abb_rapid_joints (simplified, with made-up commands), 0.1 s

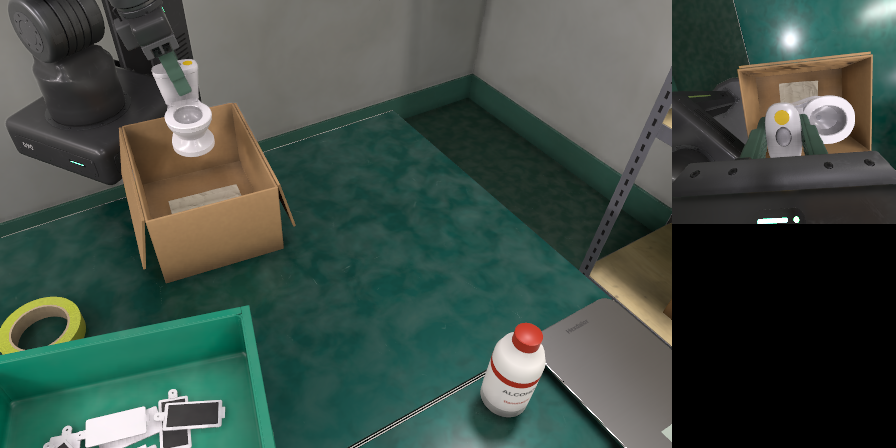R joints -80 8 108 14 57 116, 134 326 996, -18 16 -97, 68 74 0, 36. Torso joints 416. Camera 726 874 1434, -65 -31 -70, -43 90 0
MoveAbsJ [-80.2,7.8,108.0,13.9,57.5,116.0], v10, fine, tool0;
g_MoveTo 36.3;
Set_torso [415.6];

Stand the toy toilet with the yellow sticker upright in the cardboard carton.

MoveAbsJ [-80.2,8.1,108.2,13.9,57.0,115.8], v20, fine, tool0;
g_MoveTo 30.7;
